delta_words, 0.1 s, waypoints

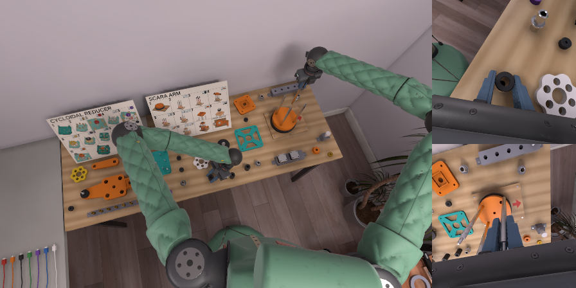R 427 1050 706, 0 100 1, 97 -1 26, 12. L -33 1303 294, -55 77 -33, -50 0 86, 29. Base. Camera 1329, 0 94 35, 100 0 0

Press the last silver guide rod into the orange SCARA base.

R left 6 down 7 near 17 tipaway 0 close 12 L left 1 tipaway 0 close 10 B500500500
